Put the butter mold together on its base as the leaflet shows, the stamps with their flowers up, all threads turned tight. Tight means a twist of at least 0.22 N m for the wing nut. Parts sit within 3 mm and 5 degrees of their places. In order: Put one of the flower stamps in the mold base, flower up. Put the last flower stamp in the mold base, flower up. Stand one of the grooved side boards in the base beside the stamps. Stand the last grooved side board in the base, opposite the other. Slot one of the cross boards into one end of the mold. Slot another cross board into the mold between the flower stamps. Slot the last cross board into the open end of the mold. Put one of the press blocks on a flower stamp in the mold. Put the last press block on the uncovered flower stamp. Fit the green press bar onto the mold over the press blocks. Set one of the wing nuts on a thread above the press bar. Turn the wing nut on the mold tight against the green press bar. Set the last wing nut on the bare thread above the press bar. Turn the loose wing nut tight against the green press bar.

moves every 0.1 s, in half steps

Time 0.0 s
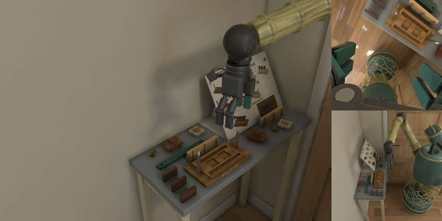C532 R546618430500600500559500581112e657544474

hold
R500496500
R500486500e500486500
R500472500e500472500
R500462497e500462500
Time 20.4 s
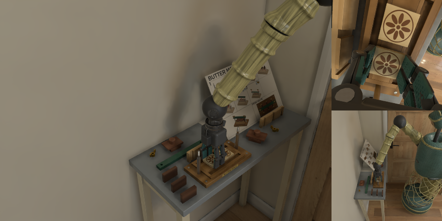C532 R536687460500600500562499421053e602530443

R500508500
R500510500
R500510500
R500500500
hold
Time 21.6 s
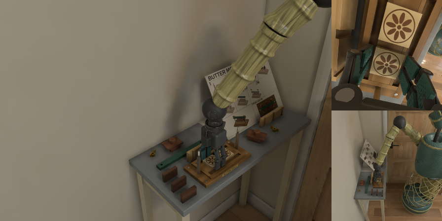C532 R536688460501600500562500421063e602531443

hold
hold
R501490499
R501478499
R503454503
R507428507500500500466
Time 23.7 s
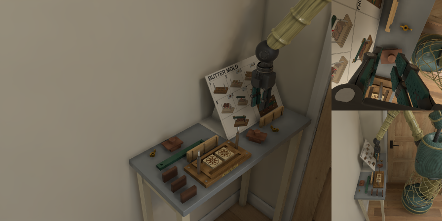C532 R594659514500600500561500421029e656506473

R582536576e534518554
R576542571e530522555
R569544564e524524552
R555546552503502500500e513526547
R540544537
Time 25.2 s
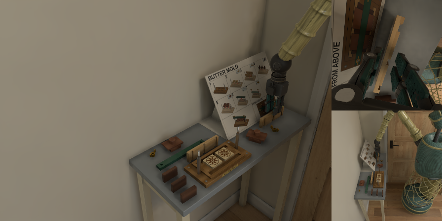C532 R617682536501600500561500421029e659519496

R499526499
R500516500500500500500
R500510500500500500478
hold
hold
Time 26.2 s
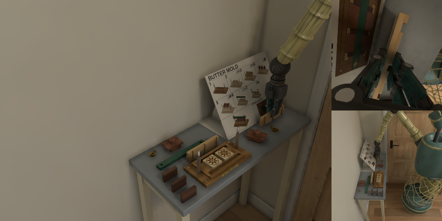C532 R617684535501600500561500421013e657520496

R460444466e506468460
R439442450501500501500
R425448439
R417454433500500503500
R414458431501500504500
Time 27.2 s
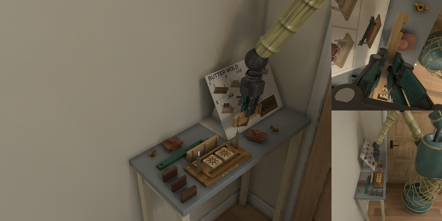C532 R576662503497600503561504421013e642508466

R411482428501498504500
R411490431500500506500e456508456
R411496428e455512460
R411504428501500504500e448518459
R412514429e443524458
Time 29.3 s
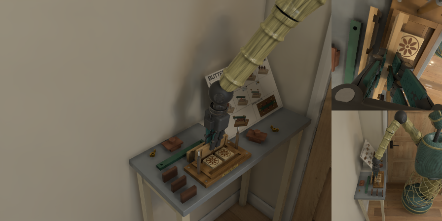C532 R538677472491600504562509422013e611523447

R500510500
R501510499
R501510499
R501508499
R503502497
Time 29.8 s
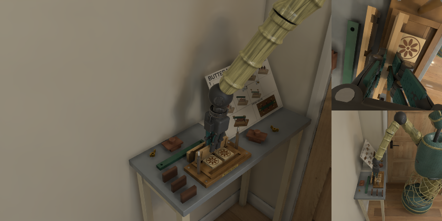C532 R538680472492600504561509421013e609525447

R504500496
R506500497
R504502501497500497500
R504504504494500494500
R501504504493500493500
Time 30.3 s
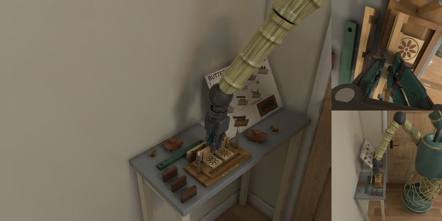C532 R539680472493600502562506422013e609525449

R500504506493500493500
R500506506494500494500
R500508503497500494500
R499506501500500494500
R499504501503500494500
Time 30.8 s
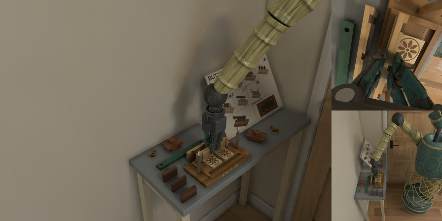C532 R538682473499600498562499422013e608528452

R500504500
R500502500504500499500
R500504500
R499504501
R499506501
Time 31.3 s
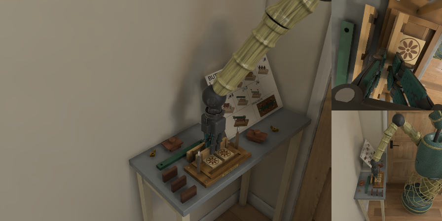C532 R538682473501600500562500422013e606529450

hold
hold
R500500500500500500500
hold
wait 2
R500500500500500500510
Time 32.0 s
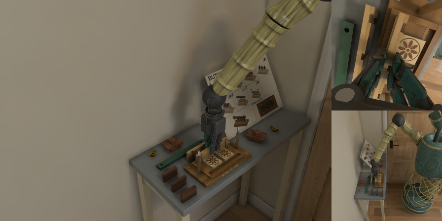C532 R538682473501600500562500422013e606529450

hold
hold
hold
R499498499500500500505
R499492499
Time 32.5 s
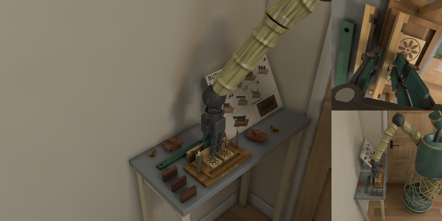C532 R538682472501600500562500422029e606529450

R500480500
R501454501
R499438504
R480452523
R463482542500502500500
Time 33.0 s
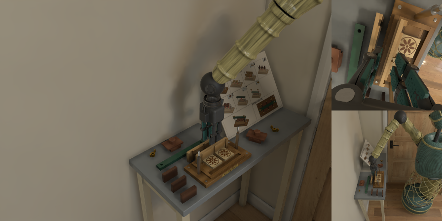C532 R535671476500600500562500421029e610524448

R462514547e480530531
R472530537e477534531
R486526520e482526518
R494516506e489514506
R499510499e496506501
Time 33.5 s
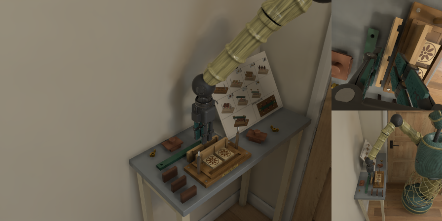C532 R529676483501600500561499421029e606531454

hold
hold
hold
R500506500
R500514500
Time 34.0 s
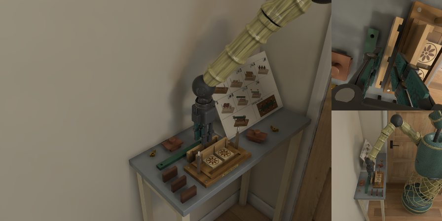C532 R529678483501600500561500421029e605531455

R501526499
R501534499
R500532497
R499524499
R500516500
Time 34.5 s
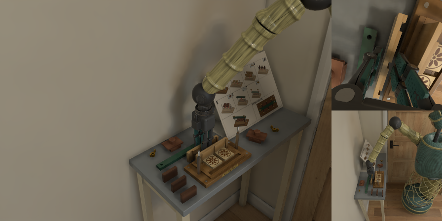C532 R529686482501600500561500421029e602535455

R500510500500500500479
R500504500
hold
hold
R501498499
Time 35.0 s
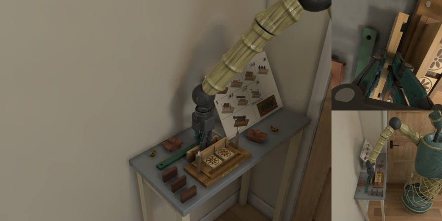C532 R529686482501600500561500421013e601536456

R500486500
R500470500
R501442499500496500500e527466496
R504422496500486500500e541456499
R507422490499464499500e549456513
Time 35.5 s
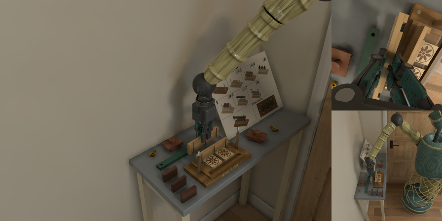C532 R530673482500600500568500427013e607529455

R513436484499442499500e549464530
R514454483496430499500
R514470480496426499500
R516480479496422501500
R517484477496420501500e538500558
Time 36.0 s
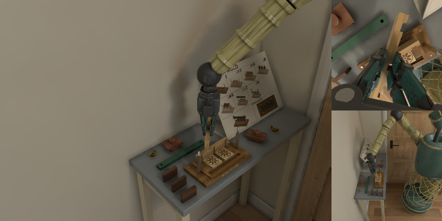C532 R534663477501600498599499487013e619523465

R516490479496422501500e535506561
R516494482496422501500e531512559
R517498480496420501500e530514558
R517500477496420501500e527518558
R516502479497422503500e524522558
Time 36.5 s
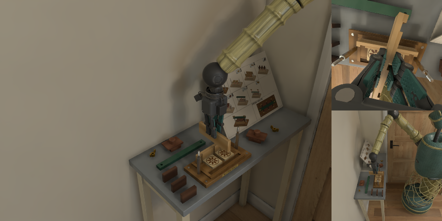C532 R539662471501600496581502559013e628526481

R516504479497422503500
R516508479494420503500
R517510477494422503500
R516510479496422504500e518536552
R516512479496422504500e517540554
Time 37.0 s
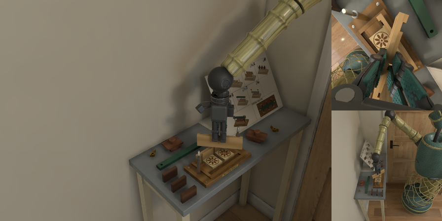C532 R543664465502600493518506598013e633533495

R516514479496422504500e514540551
R516518479496422507500e511540545
R516520479496426507500e507540541
R516522482496432504500e506540537
R513526484497444503500e499536530
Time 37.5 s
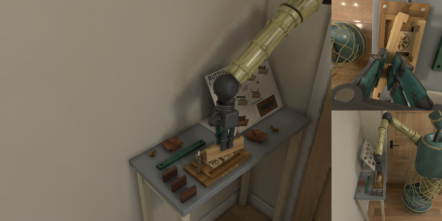C532 R547669460502600491455509589013e636544507

R508528489499458504500e496532521
R504526493499476504500e493520510
R501522496499492501500e492514503
Re494506500
R500502500
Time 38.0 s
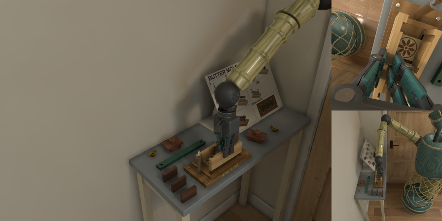C532 R548675459502600490438509578013e635550510

hold
hold
R500500500
R499504499
R499508499497500500500
R499510499
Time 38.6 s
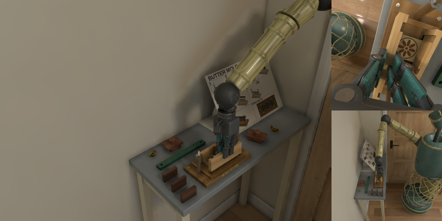C532 R548676459502599490438509578013e634550510

R499512499
R500510500
R500508500
R499506501
R497504503
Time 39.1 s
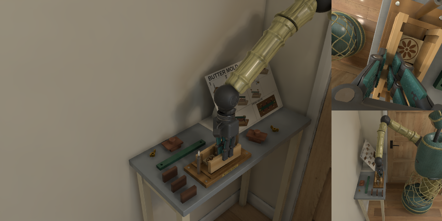C532 R547679459502599489438510578013e633552511

R499502504
R501500504
R503500503503500503500
R504502501506500506500
R506504500508500506500
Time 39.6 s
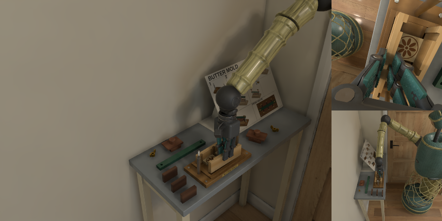C532 R548680460500600491438507578013e633551510

R504504499508500506500
R503506497508500503500
R503506497506500500500e489496489
R500506497506500497500
R500504497
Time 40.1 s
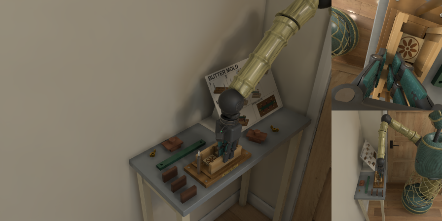C532 R548681459498600498438500578013e631547506

R500504497503500497500
R500504497503500497500
R499504499
R499506499
hold
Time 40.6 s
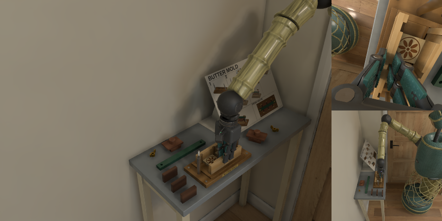C532 R548682458499600499438500578013e629547504

hold
R499500499
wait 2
R500500500
R500500500500500500510
hold
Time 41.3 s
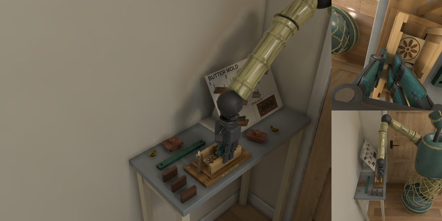C532 R548682458499600499438500578014e629547504

hold
hold
R499498499500500500503
R501488499
R499472496
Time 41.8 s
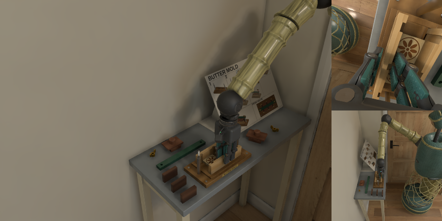C532 R548681458499600499438500578027e629546504

R490448482
R475436463501502499500e499476479
R451454433e463488460
R429482412500502500500e429502441
R415502407500502500500e415514432
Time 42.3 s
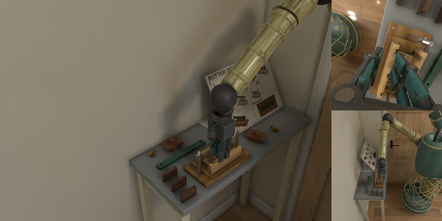C532 R538669445500600500439500579027e623542495

R411510411500502500500e414526431
R410516424500502500500e417534433
R412522435501502501500e424540441
R424528449500502503500
R443532463
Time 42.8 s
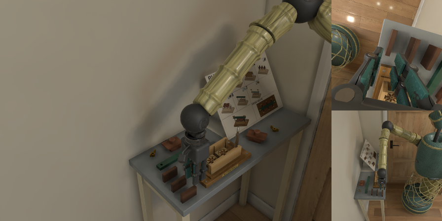C532 R515674425500600500441500580027e601552478

R469528480
R489522494
R497512500
hold
hold
hold
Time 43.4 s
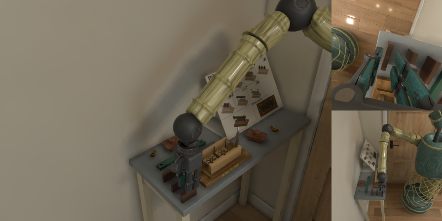C532 R510679423499600500441500580027e597556475

hold
hold
R501500501
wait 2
R500502500
R500510500
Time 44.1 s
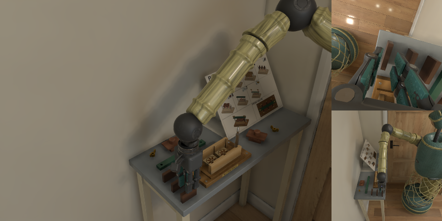C532 R511679423499600500441500580027e597555475

R499522499
R497530500
R499534501e487522501
R500526500
R501516499500500500473
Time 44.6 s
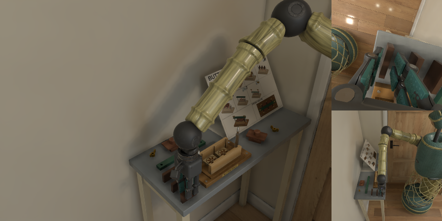C532 R510687423500600500441500581027e594560475

R501506499
hold
hold
R500498500
R500486500
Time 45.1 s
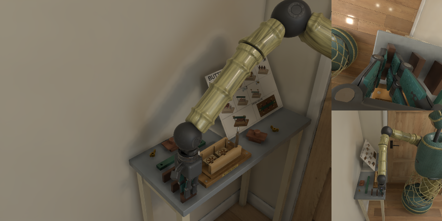C532 R510687423500600500441500581011e594560475

R501470501500504500500
R508446506500512500500
R516426513500522500500e535450507
R525418523500538500500e547440510
R534422531499550499500
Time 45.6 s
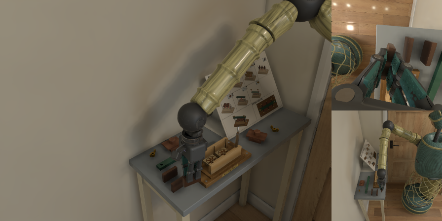C532 R514672426499600500456500590011e602549476

R537432537499558499500
R537440540500562497500
R534448542501564499500e550442493
R531454545501566499500e547448493
R530464550501568499500e542452489
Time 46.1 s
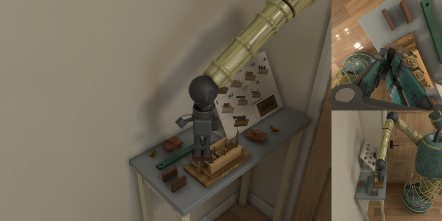C532 R523656437500600500514500599011e616532475

R525470551500570500500
R521480555500570500500
R518496555501568499500
R514524551501562499500
R510550541500550500500e486506491
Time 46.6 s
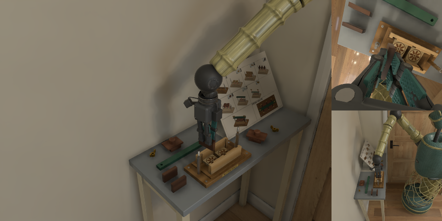C532 R529655453500600500574500567011e622523470

R506564523500528500500e475520500
R503564508e470524499
R500546500e476518496
R500528497501500501500e486512497
R501512499
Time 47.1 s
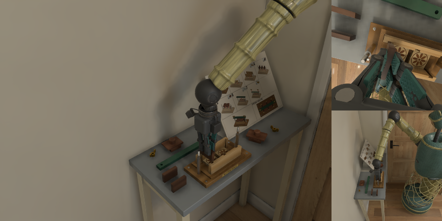C532 R530668455500600500579500561011e616528469

hold
hold
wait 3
R500502500
R499506499501498496500
R497510500
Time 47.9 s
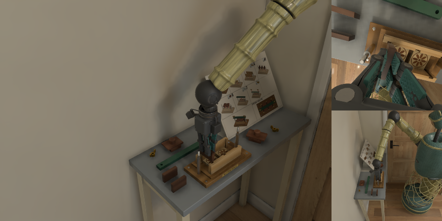C532 R530669455501600501579499561011e615529469

R497512500
R499510501
R500508500
R500508500
R501508499
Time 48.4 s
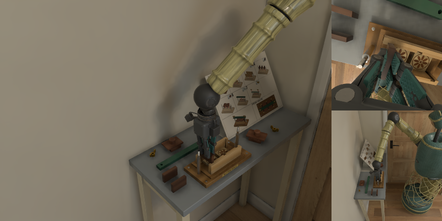C532 R529672455502600501579498562011e613530469

R501508499
R500510500
R500510500
R499510499
R499510499
